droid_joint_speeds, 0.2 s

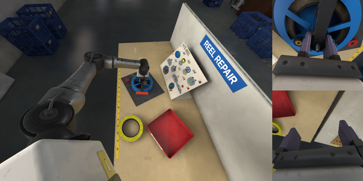R joints 104 72 -94 125 99 -95 53, 400 -340 361, 0 0 -100, 0 -100 0, 94. L joints 62 55 -81 83 76 -74 78, 538 402 86, 0 0 -100, -76 65 0, 31. Torso joints 409. Head 52 60. Camera 200 53 742, 30 39 -87, 79 -61 0

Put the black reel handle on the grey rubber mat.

[0.00, 0.00, 0.00, 0.00, 0.00, 0.00, 0.00, 0.00, 0.03, 0.03, 0.01, 0.05, 0.01, -0.04, 0.01, 1.00, 0.001, 0.00, 0.00]
